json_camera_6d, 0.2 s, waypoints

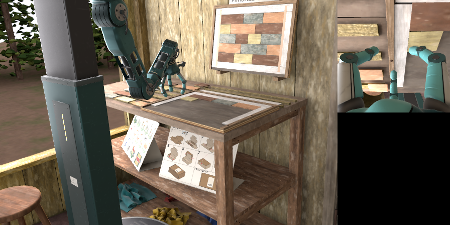R 22 -106 1714, 13 94 33, 18 30 -94, 80, tips 0 -48 152, 42 24 152, -41 24 152. Base. Camera 452, -8 -95 -29
{"arm": {"position": [0.022, -0.106, 1.714], "rotation": [0.975, -0.179, 0.132, 0.182, 0.303, -0.935], "gripper": 0.080, "thumb": [0.000, -0.048, 0.152], "index": [0.042, 0.024, 0.152], "middle": [-0.041, 0.024, 0.152]}, "base": [0.000, 0.000, 0.000]}

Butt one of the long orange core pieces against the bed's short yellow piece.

{"arm": {"position": [-0.030, -0.107, 1.733], "rotation": [0.978, -0.148, 0.143, 0.182, 0.292, -0.939], "gripper": 0.080, "thumb": [0.000, -0.048, 0.152], "index": [0.042, 0.024, 0.152], "middle": [-0.042, 0.024, 0.152]}, "base": [0.000, 0.000, 0.000]}
